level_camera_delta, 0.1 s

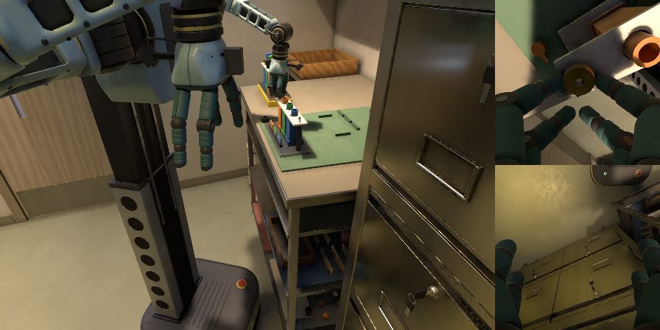R -63 193 400, 0 100 0, 29 0 96, 112, tips 19 -66 131, 19 66 131, -19 66 131, -19 -66 131. L 95 395 1183, -8 100 3, -37 0 -93, 29, tips 19 24 131, 19 -21 131, -19 -10 131, -19 9 131. Base. Camera 1402, -3 52 85, 100 6 0

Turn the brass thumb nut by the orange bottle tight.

L502500503500523500501i500500500m500505500r500495500
